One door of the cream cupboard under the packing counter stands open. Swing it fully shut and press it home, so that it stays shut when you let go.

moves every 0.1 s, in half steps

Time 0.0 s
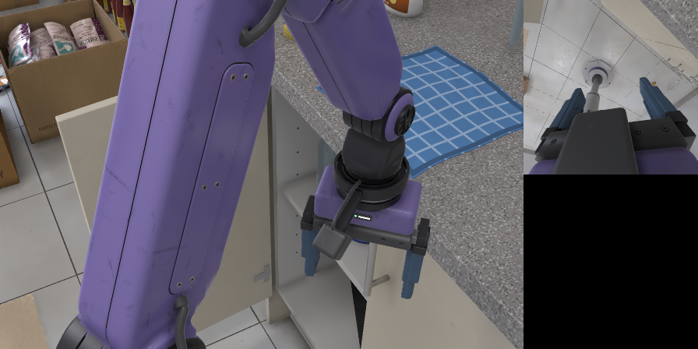C543 R523644360500600500595500469094e497532330

R500500500500500500460
R494500507500500500460
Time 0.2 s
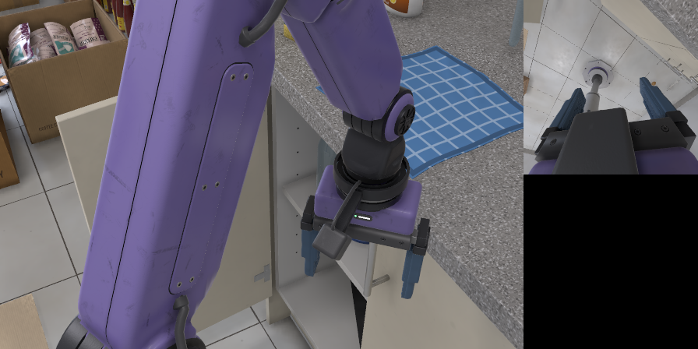C543 R523644360500600500595500469094e497532330

R487500517502500501460
R473498536504502499500
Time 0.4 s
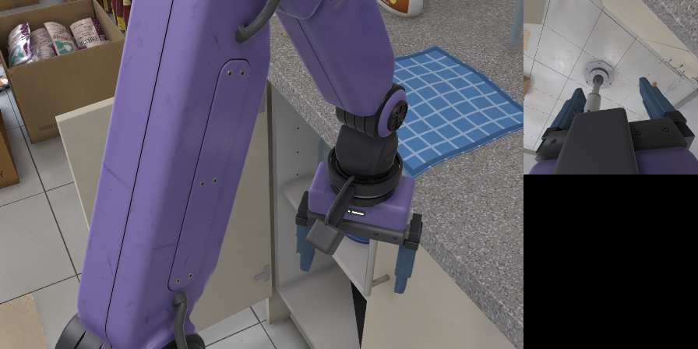C543 R522644362500600501595501469092e497532331

R457498556507504498460
R441498573509504498460
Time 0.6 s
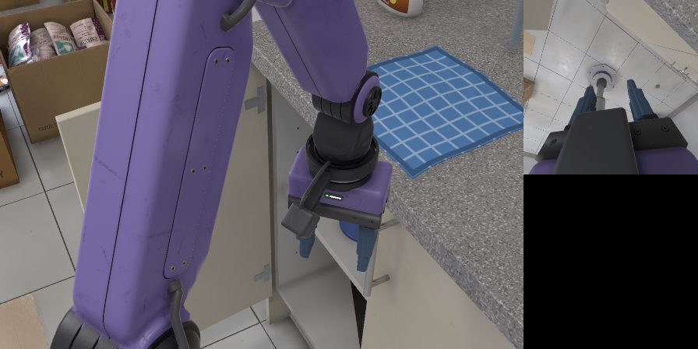C543 R517644368501600503595500468054e494532333

R434498583511504499460
R433498587511504497467
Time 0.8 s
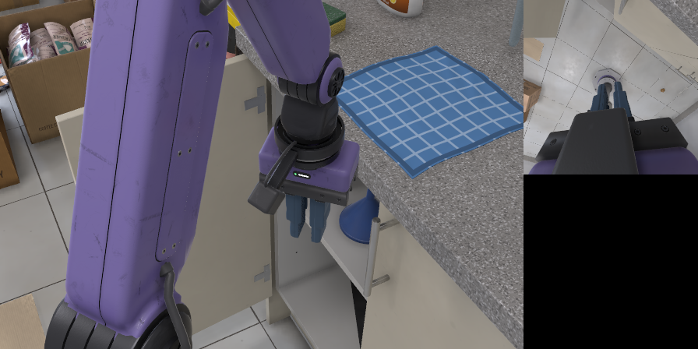C543 R510643377501600507594501466014e490532338

R433498587511504497500
R431498586511504499500
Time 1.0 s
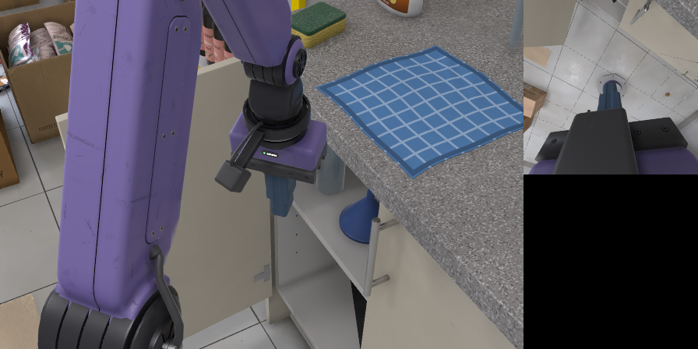C543 R501643389503599512593501464000e485533343

R431498586511504499500
R431498586511504499500
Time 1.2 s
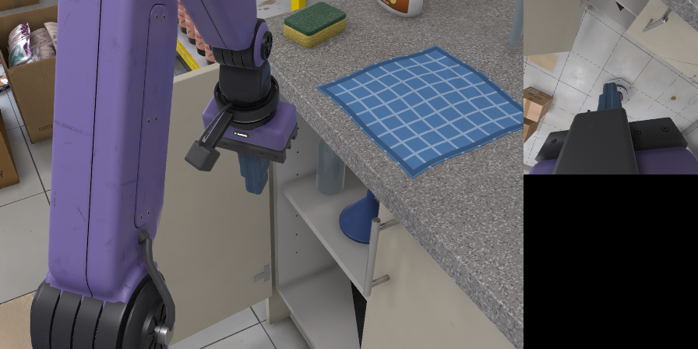C543 R493643399504599515593502463000e481534348

R433498587511504499500
R433500587511504499500
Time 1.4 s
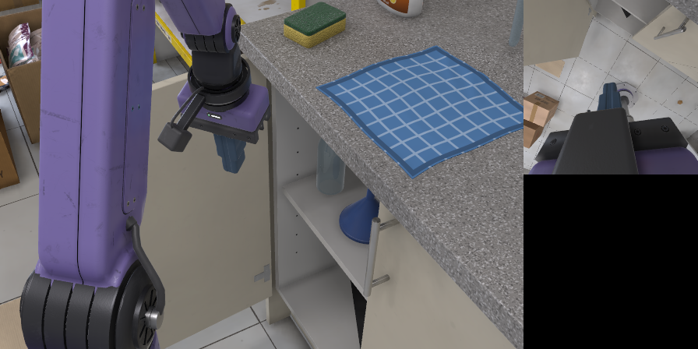C543 R486643409505598519592503462000e476535354

R432500584511504497500
R432500584511504497500
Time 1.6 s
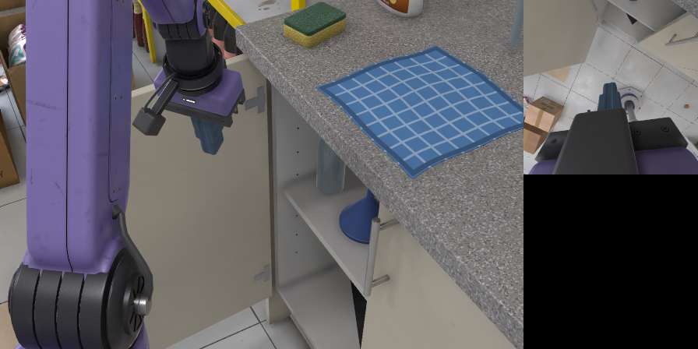C543 R479643418506597523592503460000e471537359

R431502586513504500500
R434502585513504500500
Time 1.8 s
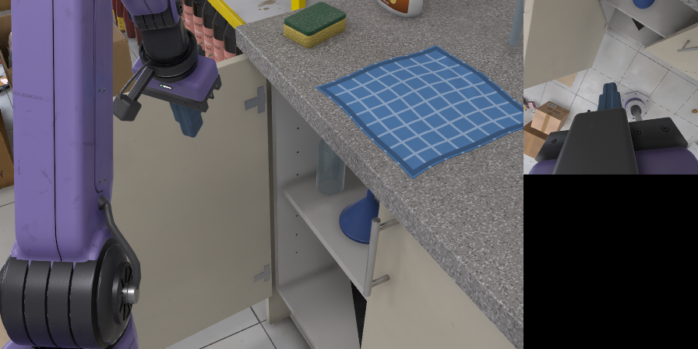C543 R471643428507596527591505459000e466539364

R434502585511504499500
R431504586511504497500
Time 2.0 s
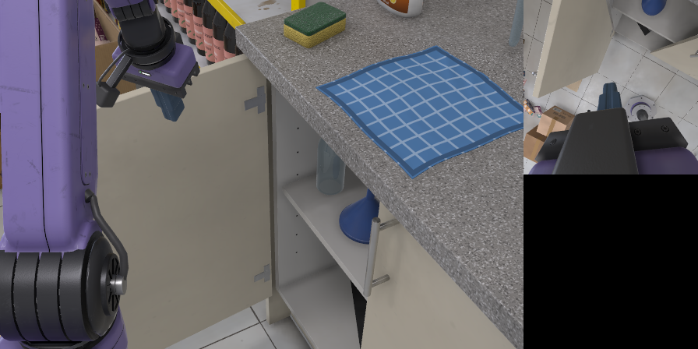C543 R464644437508595531590506458000e461542370

R432506584511504497500
R430508584511504499500
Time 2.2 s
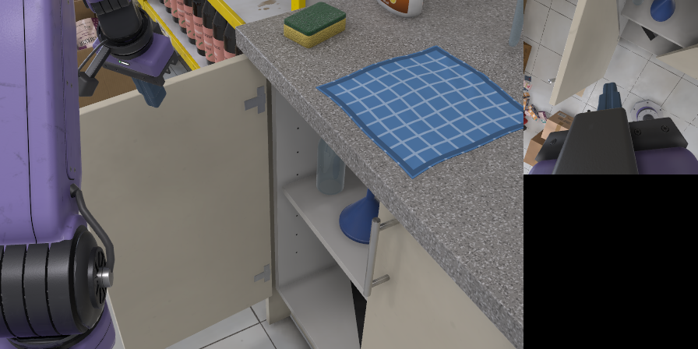C543 R456644447510593534590507456000e455546375

R432512582511504499500
R432514582511504497500
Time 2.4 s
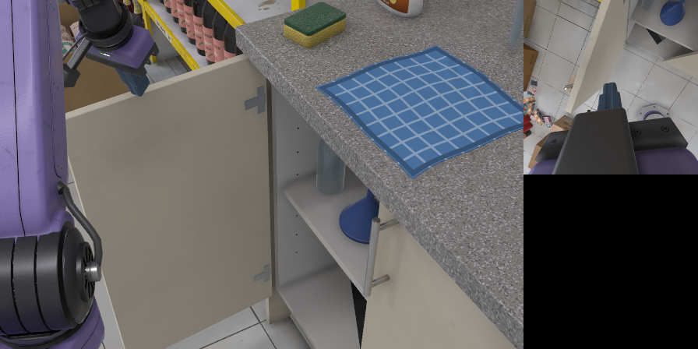C543 R449646456511592537589508455000e449551380

R432518582511504497500
R431524580511504499500
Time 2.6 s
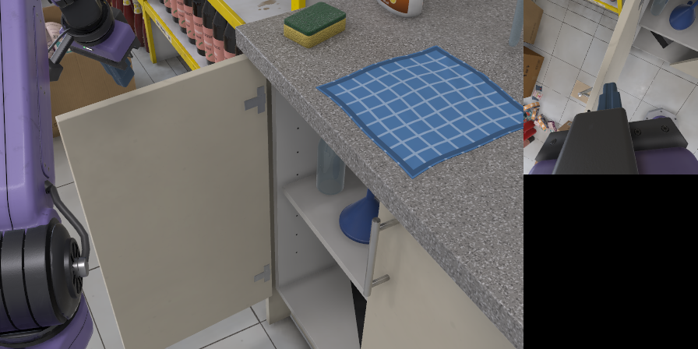C543 R441648465513590541588508454000e444557385

R433532579511504499500
R438544571511504497500
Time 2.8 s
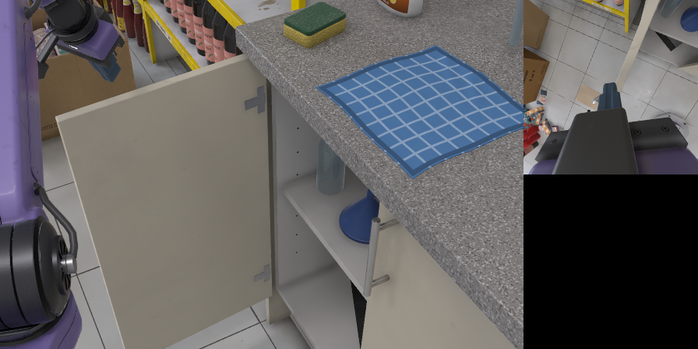C543 R436651472513589543588509453000e438566390

R441560560513504498500
R454568543511504499500
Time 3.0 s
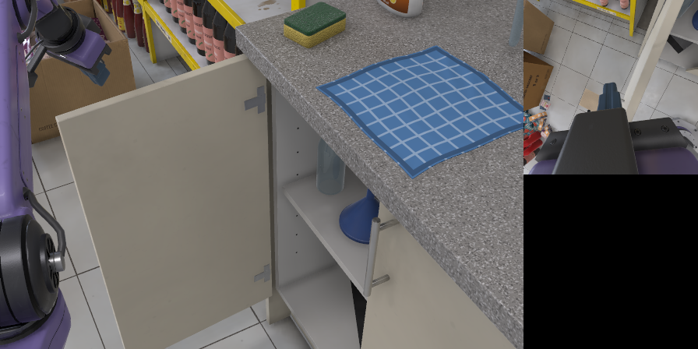C543 R429657479515587547587511452000e433576394

R471568521509504498500
R486556504507502498500
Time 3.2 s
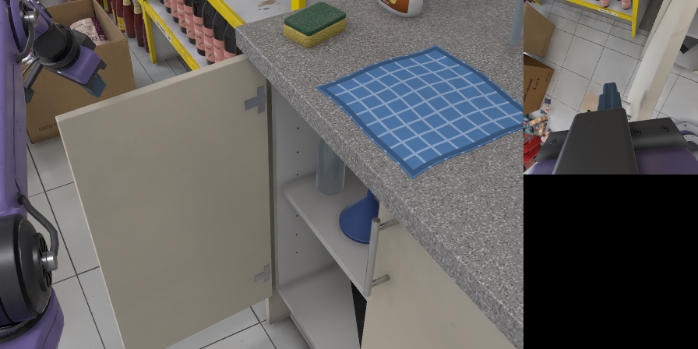C543 R425667481517585550586511451000e430584395

R494538498504500499500
R501518498
